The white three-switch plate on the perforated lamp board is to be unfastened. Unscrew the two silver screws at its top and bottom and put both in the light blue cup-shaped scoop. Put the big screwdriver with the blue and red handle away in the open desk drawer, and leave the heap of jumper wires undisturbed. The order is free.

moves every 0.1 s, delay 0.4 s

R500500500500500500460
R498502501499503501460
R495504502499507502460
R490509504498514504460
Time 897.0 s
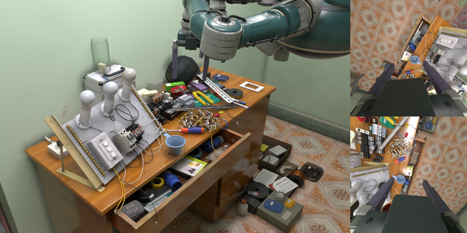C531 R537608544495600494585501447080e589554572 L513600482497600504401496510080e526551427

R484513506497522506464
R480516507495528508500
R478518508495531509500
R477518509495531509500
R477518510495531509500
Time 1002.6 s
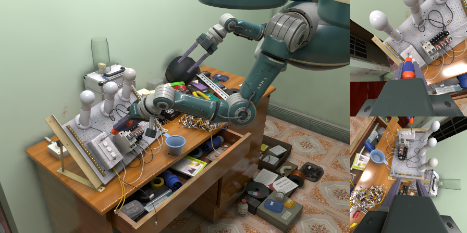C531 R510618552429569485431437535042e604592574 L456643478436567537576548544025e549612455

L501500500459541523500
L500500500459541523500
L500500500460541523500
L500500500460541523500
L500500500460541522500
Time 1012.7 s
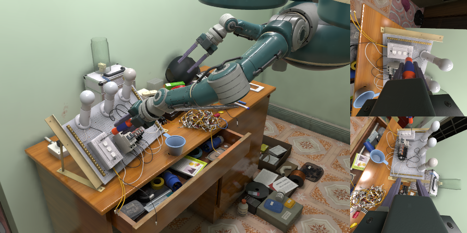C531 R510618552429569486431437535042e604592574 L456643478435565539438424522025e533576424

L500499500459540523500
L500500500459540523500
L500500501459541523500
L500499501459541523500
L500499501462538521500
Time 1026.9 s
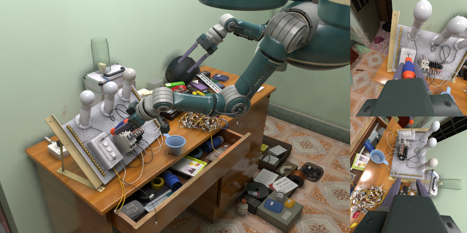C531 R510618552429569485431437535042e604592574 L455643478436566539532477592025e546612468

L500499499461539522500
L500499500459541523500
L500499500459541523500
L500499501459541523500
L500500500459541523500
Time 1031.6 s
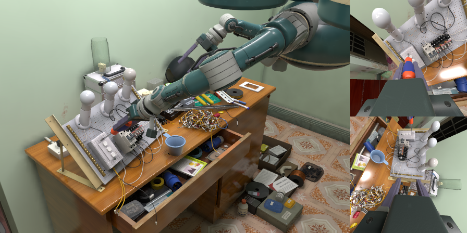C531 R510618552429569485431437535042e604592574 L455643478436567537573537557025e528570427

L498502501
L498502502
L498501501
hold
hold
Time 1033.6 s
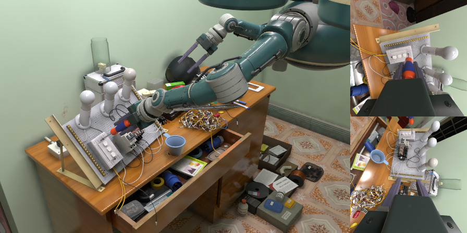C531 R510618552429569485431437535042e604592574 L455643478435565539444424532025e532577425

L499501502541459477500
L499501501542459477500
L499501501542459477500
L499501502541459477500
L499501502541459477500
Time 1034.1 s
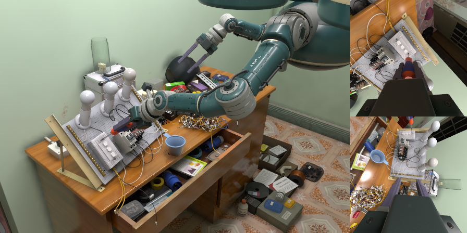C531 R510618552429569486431437535042e604592574 L455643478433564537431465437025e539588425

L499501502541459478500
L499501502541459477500
L499500502541459477500
L499500502542458477500
L499501501542458477500
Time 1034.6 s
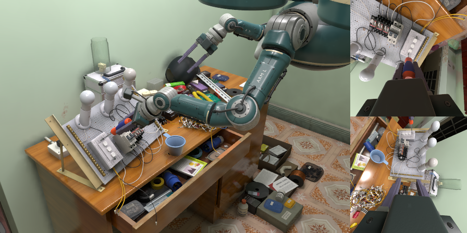C531 R510618552429569486431437535042e604592574 L455643478434566536496544411025e546603435

L498500501542459477500
L498500501541460477500
L498500501541459477500
L499501501541459478500e497500524
L499501500541459478500e498500513
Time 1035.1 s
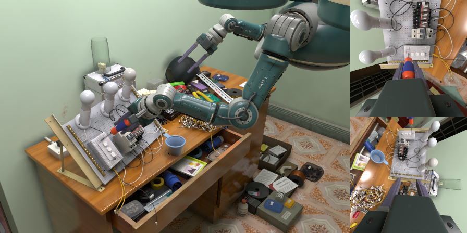C531 R510618552429569486431437535042e604592574 L455643479435567535566573484025e549611450

R500500500 L498501500542459477500e497499510
L498501500539462478500
L498501501525475486500
hold
hold
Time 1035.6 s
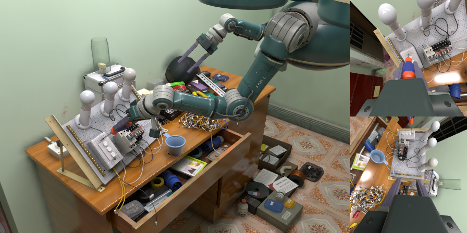C531 R510618552429569486431437535042e604592574 L455643478436567537564520574025e547612463

hold
L502498500
L504497498497503502500
L504497498484516509500
L501498499469531518500
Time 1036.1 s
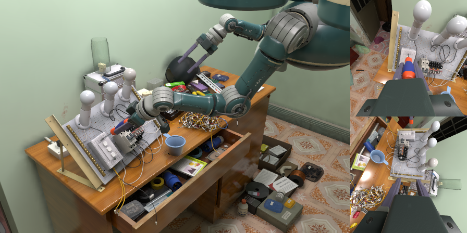C531 R510618552429569485431437535042e604592574 L455643478436567539532477592025e546612467

L500498500461539522500
L500499500459541523500
L500500500459541523500
L500500501460541523500
L500500501460541523500
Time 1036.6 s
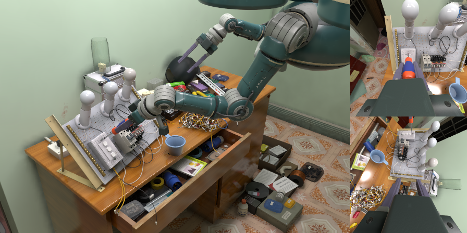C531 R510618552429569485431437535042e604592574 L456642478436567538553502585025e548613463

L501500500460541523500
L501499500460541523500
L500499500459541523500
L500500500460540523500
L500501500460540522500
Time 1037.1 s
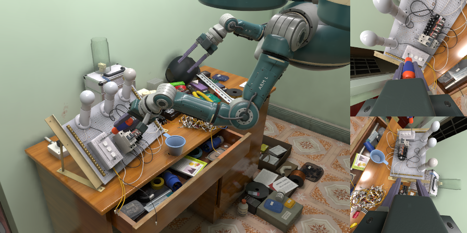C531 R510618552429569485431437535042e604592574 L456642478435567536573568504025e549610447

L501500500459541523500
L500500499460541523500
L501500499459541522500e486469480
L500500499460540522500
L500500500459541523500
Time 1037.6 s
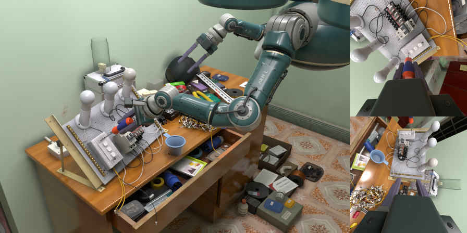C531 R510618552429569485431437535042e604592574 L456642478434566535513557419025e546602433

L500500500460541523500
L500500500460541522500
L499499499460540522500
L499499499459540523500
L500500499460540522500
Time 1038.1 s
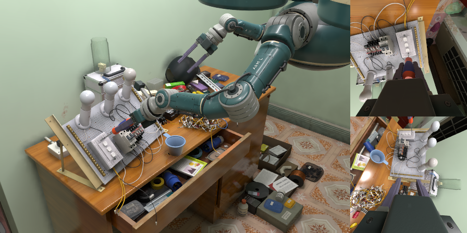C531 R510618552429569485431437535042e604592574 L456642478433564537439481423025e539587424

L500500499460540522500
L499499499460540522500
L500499500459541523500
L500499500459541523500
L500500501459541523500
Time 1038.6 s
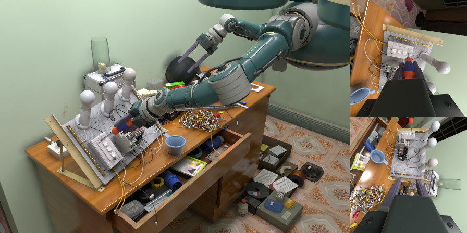C531 R510618552429569486431437535042e604592574 L456642478434564539434426512025e533576423

L499499501459541523500
L500499500459540522500
L500499500459541522500
L500500501459541523500
L499500501462539522500
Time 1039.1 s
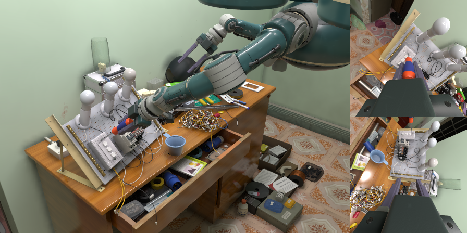C531 R510618552429569486431437535042e604592574 L456642477436566539503451587025e530571425

L499501501475525514500
L498501501
hold
L500500500500500500500
L500500500
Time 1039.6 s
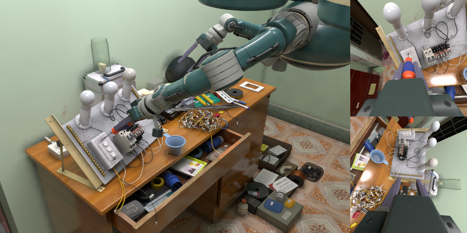C531 R510618552429569486431437535042e604592574 L456642478436567538569528567025e528569426

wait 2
L499501501
L498502501
L498502501
L498501501
hold
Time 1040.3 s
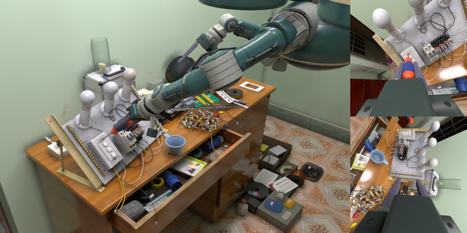C531 R510618552429569486431437535042e604592574 L455642478436567537573537558025e528569426

L499501501
hold
hold
L499501500516484491500
L499501500532468482500
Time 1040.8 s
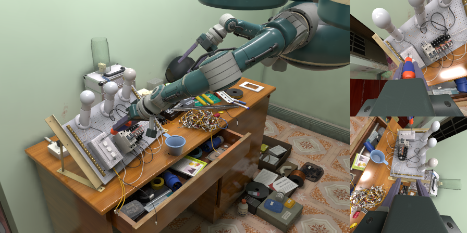C531 R510618552429569485431437535042e604592574 L455643478436567537573537558025e528570427

L499501500541459478500
L499501500541458477500
L499501500541459477500
L499501500541459477500
L499501501541459477500
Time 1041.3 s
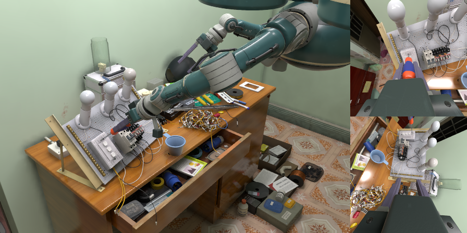C531 R510618552429569485431437535042e604592574 L455643478436567538556506582025e528571426

L499501501542458477500
L499502501542458477500
L499502501542458477500
L499501501541459477500
L499502501542458477500
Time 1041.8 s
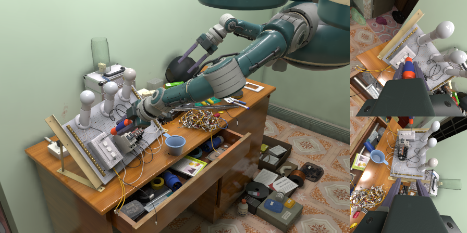C531 R510618552429569485431437535042e604592574 L455643478436566539479436574025e530574425

L499502501542458477500
L499502501541458477500
L499501501541459477500e515529509
L499502501541459477500
L499501502541459477500
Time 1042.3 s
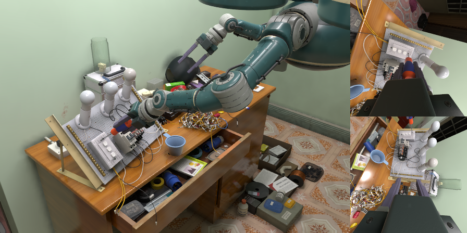C531 R510618552429569485431437535042e604592574 L455643478434564539426435482025e535582424

L500501502542458477500
L500501502542458477500
L499501502541459477500
L499501502541459477500
L499501502541459477500
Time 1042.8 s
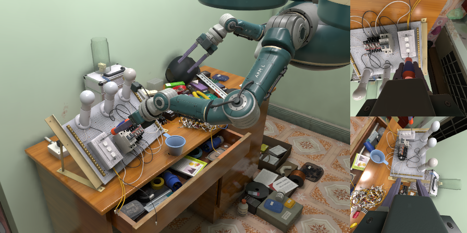C531 R510618552429569486431437535042e604592574 L455643478433565537456506410025e543596429

L499501501541459477500
L498500501542459477500
L498501501542459477500
L498500501541459477500
L498500501541460477500
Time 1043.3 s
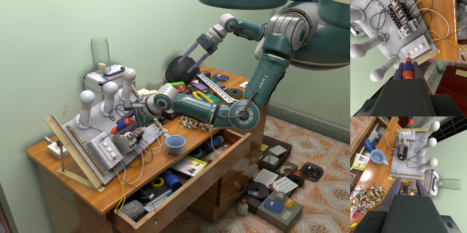C531 R510618552429569486431437535042e604592574 L455643478434566535536569438025e548609443

L498501501541460478500e496500525
L499501501541459478500e497499517
L498501501541459477500e497499511
L498500500541459477500
L498501500539462479500
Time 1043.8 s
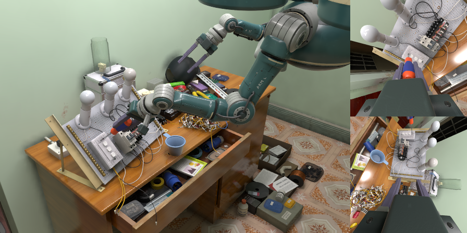C531 R510618552429569486431437535042e604592574 L455643478436567537577554534025e548612459

L498501501525475486500
L498501501510490494500
L498501501502498499500
hold
hold
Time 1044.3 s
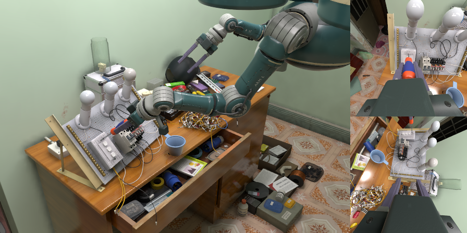C531 R510618552429569486431437535042e604592574 L455643478436566539537482591025e546612468

L501498500
L504497499497503502500
L504496498483517509500
L501498498469531518500
L500499499461539522500
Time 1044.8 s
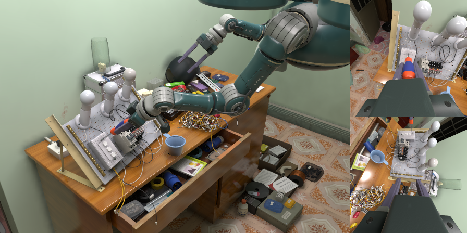C531 R510618552429569485431437535042e604592574 L455643478436567539532477592025e546611470

L500500501459541523500
L500499501460541523500
L500499500460541523500
L501500500460540523500
L501500501460540523500
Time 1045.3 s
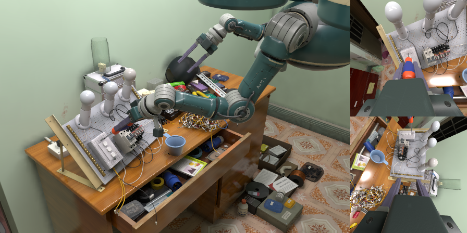C531 R510618552429569485431437535042e604592574 L456642477436568537568527568025e548613462

L500500500459541523500
L500500500459541522500
L500500500460541522500
L501500500460541523500
L500500499460541523500
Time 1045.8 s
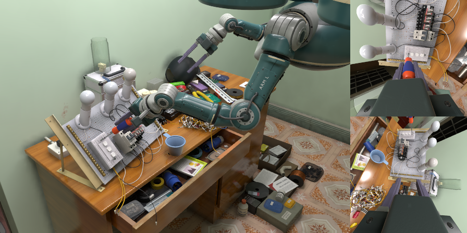C531 R510618552429569485431437535042e604592574 L456642478434567535562574474025e549610446

L500500500460541523500
L500500499459541523500
L501500499460540522500e485468482
L500500500460540522500
L499499499459541522500
